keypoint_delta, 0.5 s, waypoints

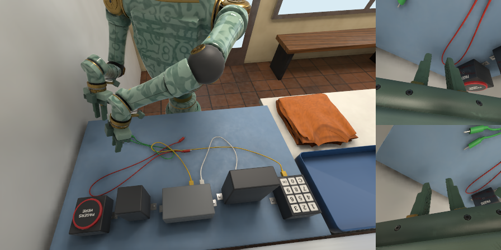R -389 583 484, -16 91 -39, 92 -1 -40, 28. L -289 591 339, -36 90 -23, 53 -1 -85, 26. Base. Camera 709, -2 80 59, 100 2 0

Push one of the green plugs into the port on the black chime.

R500500500 L500561558471507553521507558 B500500500
